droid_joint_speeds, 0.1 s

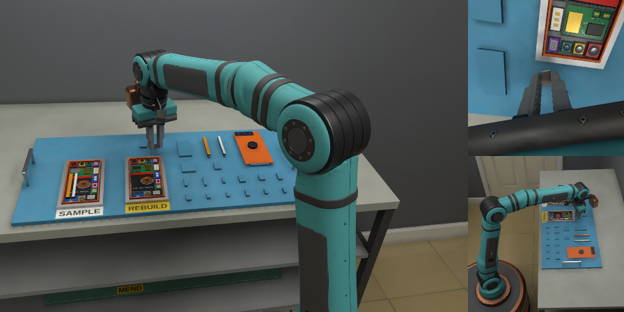R joints -30 10 95 0 75 6, 659 348 47, 0 0 -100, -41 91 0, 16. Camera -384 334 710, 82 -17 -55, -15 -99 8

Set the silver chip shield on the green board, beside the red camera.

[-0.14, -0.08, 0.09, -0.10, -0.03, -1.04, 0.87]
